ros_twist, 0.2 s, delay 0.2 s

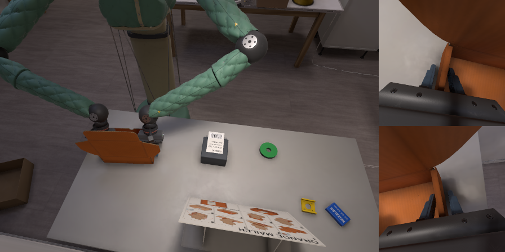R 741 -97 25, 46 0 -89, 1 -100 1, 30. L 744 135 25, 46 1 -89, 1 -100 0, 30. Base. Camera 1217 360 959, -57 -5 -82, -5 100 -3

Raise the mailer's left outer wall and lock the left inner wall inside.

right_twist: {linear: {x: -0.014, y: 0.002, z: 0.028}, angular: {x: 0.00, y: 0.00, z: 0.00}}
right_gripper: {position: 0.030}
left_twist: {linear: {x: -0.015, y: 0.001, z: 0.027}, angular: {x: 0.00, y: 0.00, z: 0.00}}
left_gripper: {position: 0.030}
cmd_vel: {linear: {x: 0.000, y: 0.000}, angular: {z: 0.00}}
